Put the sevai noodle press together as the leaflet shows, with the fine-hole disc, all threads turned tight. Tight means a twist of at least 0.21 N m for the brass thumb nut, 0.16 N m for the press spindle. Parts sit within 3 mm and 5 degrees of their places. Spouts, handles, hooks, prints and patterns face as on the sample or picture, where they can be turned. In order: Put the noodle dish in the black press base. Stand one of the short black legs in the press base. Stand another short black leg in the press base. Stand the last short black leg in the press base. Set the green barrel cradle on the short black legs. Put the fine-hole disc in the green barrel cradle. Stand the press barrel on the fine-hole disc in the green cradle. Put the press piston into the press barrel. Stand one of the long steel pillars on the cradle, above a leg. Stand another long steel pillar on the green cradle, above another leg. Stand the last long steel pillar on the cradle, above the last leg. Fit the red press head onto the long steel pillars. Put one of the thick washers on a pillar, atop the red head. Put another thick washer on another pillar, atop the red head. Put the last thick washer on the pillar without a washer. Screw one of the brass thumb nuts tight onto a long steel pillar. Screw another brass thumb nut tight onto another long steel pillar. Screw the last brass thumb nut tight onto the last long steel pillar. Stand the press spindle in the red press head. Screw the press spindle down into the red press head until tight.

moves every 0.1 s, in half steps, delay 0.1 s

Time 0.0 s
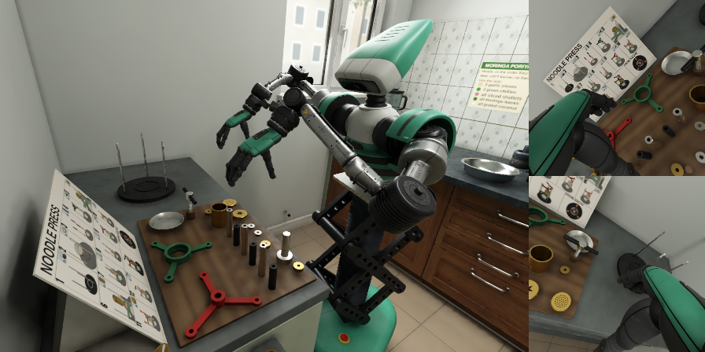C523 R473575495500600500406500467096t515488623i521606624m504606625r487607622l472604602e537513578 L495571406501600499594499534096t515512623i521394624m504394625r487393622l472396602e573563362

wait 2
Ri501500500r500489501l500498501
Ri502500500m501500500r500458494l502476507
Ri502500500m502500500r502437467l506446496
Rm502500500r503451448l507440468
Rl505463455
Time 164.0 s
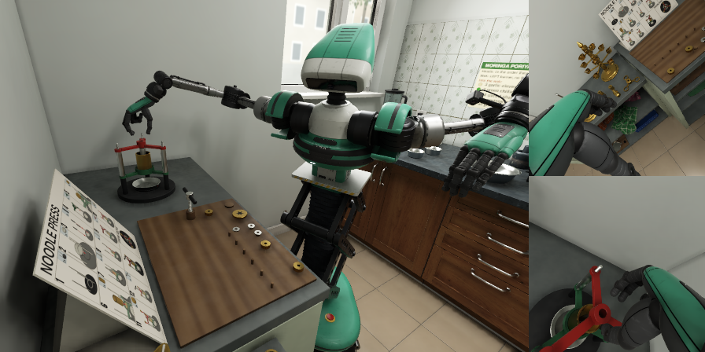C523 R378568503500600501405500468042t515519624i524575625m506575625r490540566l478539559e463539566 L612556375501600500590499543096t515512623i521394624m504394625r487393622l472396602e681532447

R500484500
hold
hold
hold
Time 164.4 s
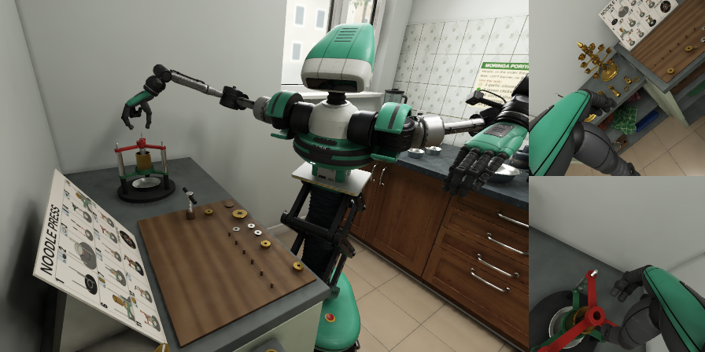C523 R378563503500600502405501468042t515518624i524575625m506575625r490540566l478539559e462540564 L612556375501600500590499543096t515512623i521394624m504394625r487393622l472396602e681532447

Rt500499500i500501500
Rt500493502i498509502m499490495
Rt500482501i496519501m499477480
Rt500478500i495525499m500471461
Rt500478498i494517498m501481457
Rt500485497i495511497m501493473
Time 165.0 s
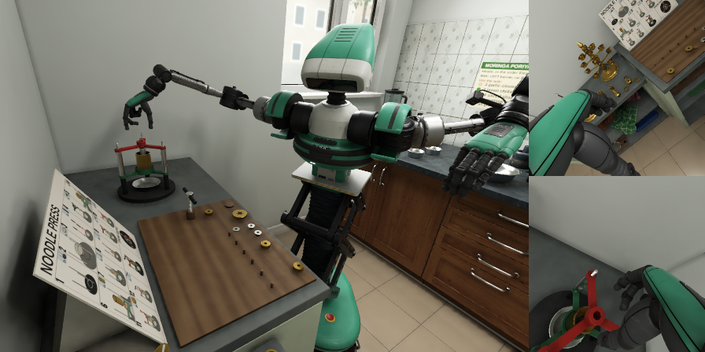C523 R378563503500600502405501468060t515498625i520599626m505546594r490540566l478539559e462540564 L612556375501600500590499543096t515512623i521394624m504394625r487393622l472396602e681532447

Rt500493498
Rm500500497
hold
R507498495500498500500t500509501i499495501
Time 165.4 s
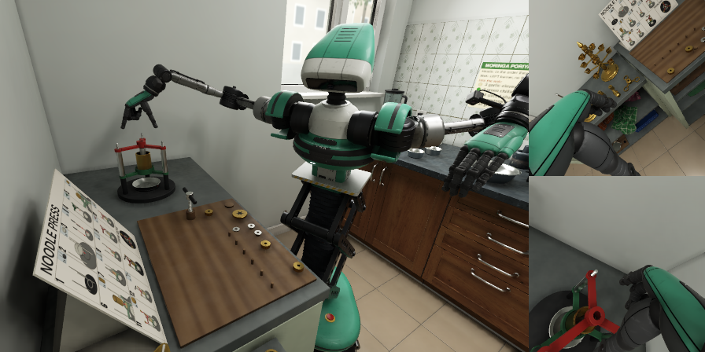C523 R378563503500600502405501468072t515488623i515606624m506544575r490540566l478539559e462540564 L612556375501600500590499543096t515512623i521394624m504394625r487393622l472396602e681532447

R520494487500490500500t500515502i499489502
R543500473500480500500t500514499i500489501
R565514459500470500500t500512493i500488496
R580530448500464500500t500511486i500489491
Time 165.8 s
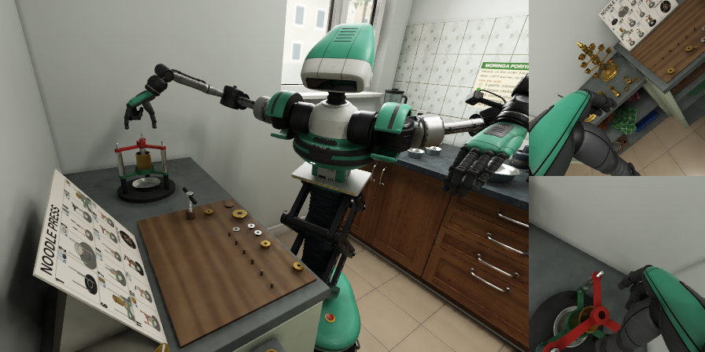C523 R383564500500600502409501459050t515503624i515594625m506544575r490540566l478539559e464538567 L612556375501600500590499543096t515512623i521394624m504394625r487393622l472396602e681532447

R585538444498460501500t501510485i501488484e521498524
R585542444497460499500t501509489i501489487e517502519
R585544444499460498500i502490492e515496515
R586546446499460498500i500497497e510496509
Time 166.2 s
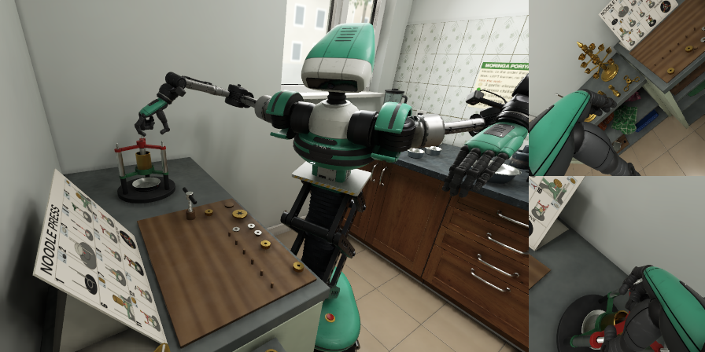C523 R400571488499600501423500437029t516517608i516577609m506544575r490540566l478539559e468537571 L612556375501600500590499543096t515512623i521394624m504394625r487393622l472396602e681532447

R587544443499458498500t500504499i500497499
R585542444499458498500t500503499i500498499m500500499r500500499
R585544444499460498500t500501500i500498500
R585546444499460498500t500501500i500498500
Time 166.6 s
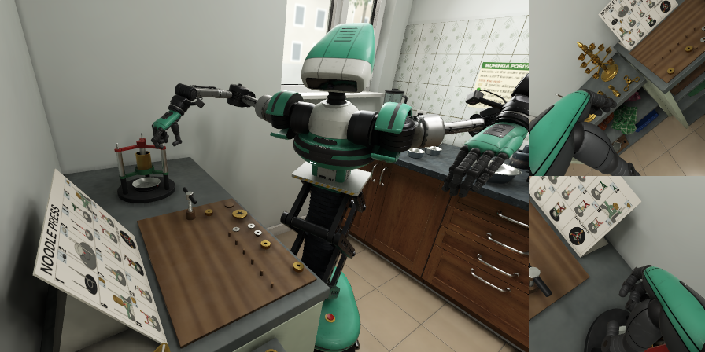C523 R417580477499600501444501417022t516521606i517572607m506544574r490541566l478539559e468538571 L612556375501600500590499543096t515512623i521394624m504394625r487393622l472396602e681532447

R585546444500460500500t501504499i501495499m500500498r500500498l501500498
R585546444500460500500t500499500i500499500m500500501r500500501l501500500
R585544444499460498500t501500500i500502500m500500501
R586544446499460498500t500499501i499503501l500500501
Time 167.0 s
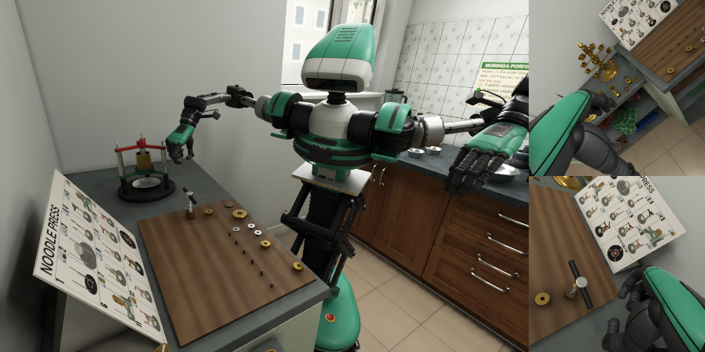C523 R434589465499600501468501405020t516522606i517570607m506544574r491540565l479539559e464540568 L612556375501600500590499543096t515512623i521394624m504394625r487393622l472396602e681532447

R586544446499460498500
R585544444500460500500
R585544444500460500500
R587544443498460501500
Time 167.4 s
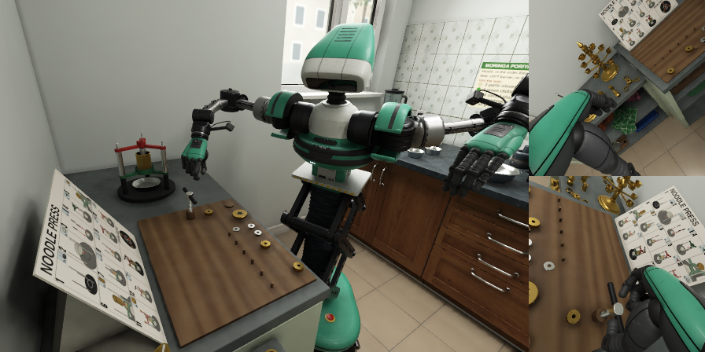C523 R448597455500600501492501400021t517522607i517572608m506544574r491540566l479539559e459544562 L612556375501600500590499543096t515512623i521394624m504394625r487393622l472396602e681532447

R585544444499460498500
R583550445499460498500
R582558447499462498500
R576570450498464501500e479548426
